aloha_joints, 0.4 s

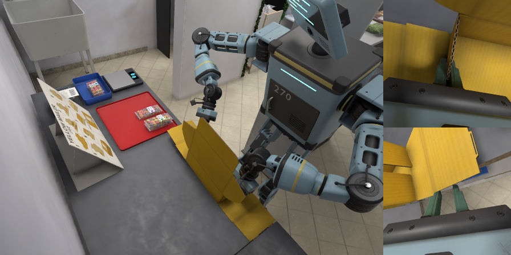R joints 92 65 -112 130 22 -38 108, 419 -203 881, 55 40 -74, -5 -86 -50, 25. L joints 93 34 -96 103 55 -70 75, 515 126 879, 36 -5 -93, -4 -100 4, 6. Torso joints 475. Base. Camera 972 370 1734, -45 -53 -72, -81 58 9
[1.615, 0.591, -1.678, 1.799, 0.958, -1.226, 1.309, 0.05, 1.610, 1.135, -1.948, 2.264, 0.382, -0.671, 1.893, 0.23, 0.475, 0.000, 0.000, 0.000]

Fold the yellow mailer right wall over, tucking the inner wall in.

[1.605, 0.562, -1.702, 1.774, 0.927, -1.248, 1.326, 0.00, 1.853, 1.164, -2.045, 2.193, 0.769, -0.355, 1.722, 0.54, 0.474, 0.000, 0.000, 0.000]
